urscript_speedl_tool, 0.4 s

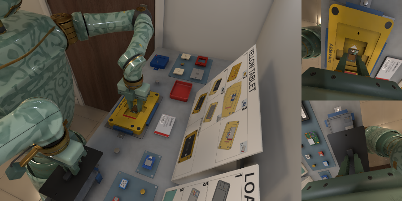R -216 480 230, 0 100 0, -93 0 36, 15. L -66 540 512, -2 100 -1, 93 1 -37, 28. Camera 565, 0 70 71, 100 1 0

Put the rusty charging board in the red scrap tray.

speedl(in_tool([0.000, 0.000, 0.000, 0.00, 0.00, 0.00]), a=5) # right
rq_move(240) # right
speedl(in_tool([0.001, 0.000, -0.009, 0.00, -0.01, 0.00]), a=5) # left
rq_move(217) # left
